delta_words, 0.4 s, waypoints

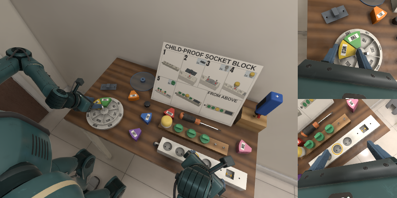R 191 567 112, 45 82 35, 63 -2 -78, 110. L -271 637 426, 37 81 45, 78 -1 -63, 54. Base. Camera 692, -1 82 57, 100 1 0

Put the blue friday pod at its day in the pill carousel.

R left 75 down 6 away 69 ccw 10 close 40 L left 24 up 42 away 54 ccw 2 B500500500
